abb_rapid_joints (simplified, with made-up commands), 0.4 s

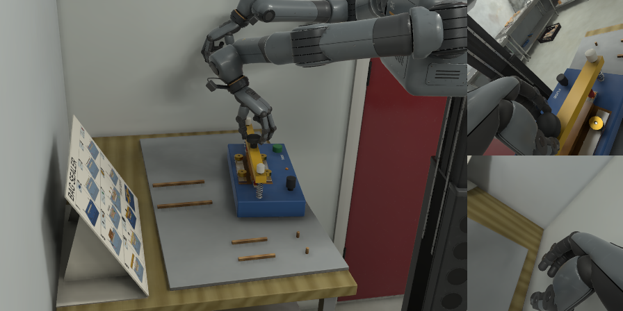R joints 4 70 -7 115 52 -63 31, 559 -402 282, 0 0 -100, 100 -1 0, 34, tips 16 22 124, 26 72 125, 6 72 125, -13 40 67. L joints 82 3 -88 57 112 -100 -138, 465 -77 167, 1 0 -100, 89 -45 0, 36, tips 16 -21 124, 26 -73 125, 6 -74 125, -13 -42 57. Torso joints 851. Base. Camera 591 1430 840, -4 -90 -44, -100 3 3
T_ROB_R: MoveAbsJ [4.2,70.1,-7.4,114.6,52.5,-62.9,30.9], v10, fine, tool0;
T_ROB_R: g_MoveTo 33.9;
T_ROB_R: Set_thumb [16.4,21.7,123.7];
T_ROB_R: Set_index [25.8,72.0,125.0];
T_ROB_R: Set_middle [5.6,72.2,124.5];
T_ROB_R: Set_ring [-13.1,40.3,66.8];
T_ROB_L: MoveAbsJ [82.2,2.7,-88.0,56.7,111.9,-100.4,-138.1], v10, fine, tool0;
T_ROB_L: g_MoveTo 36.2;
T_ROB_L: Set_thumb [15.7,-20.8,123.6];
T_ROB_L: Set_index [25.9,-73.4,124.6];
T_ROB_L: Set_middle [5.6,-73.5,124.6];
T_ROB_L: Set_ring [-13.5,-42.2,56.6];
Set_torso [851.2];
Set_base [0.0,0.0,0.0];

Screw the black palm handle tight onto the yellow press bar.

T_ROB_R: MoveAbsJ [4.0,70.3,-7.1,114.8,52.7,-62.9,30.8], v10, fine, tool0;
T_ROB_R: g_MoveTo 34.2;
T_ROB_R: Set_thumb [16.4,21.9,123.7];
T_ROB_R: Set_index [25.4,72.8,125.0];
T_ROB_R: Set_middle [5.6,72.7,124.5];
T_ROB_R: Set_ring [-13.1,40.3,66.9];
T_ROB_L: MoveAbsJ [78.4,18.4,-84.5,70.9,120.7,-78.6,-99.6], v200, fine, tool0;
T_ROB_L: g_MoveTo 43.2;
T_ROB_L: Set_thumb [16.8,-17.9,123.5];
T_ROB_L: Set_index [26.0,-76.5,124.6];
T_ROB_L: Set_middle [5.6,-76.4,124.6];
T_ROB_L: Set_ring [-13.6,-41.7,57.2];
Set_torso [850.0];
